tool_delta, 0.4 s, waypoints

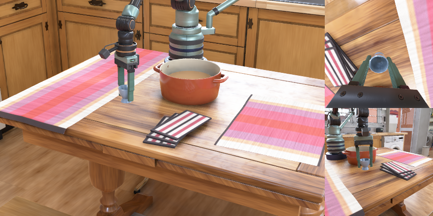R -116 627 1483, -2 100 -4, -56 2 83, 46. Camera 1458, 0 41 91, 100 0 0

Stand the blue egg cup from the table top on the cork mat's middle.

R413504418499498489494
